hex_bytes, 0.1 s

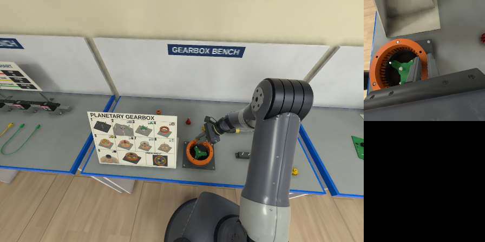R 92 683 386, -67 74 -6, -9 0 100, 15. Base. Camera 751, 0 80 61, 100 0 0

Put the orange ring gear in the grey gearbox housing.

7ED800815800800800F08800800800
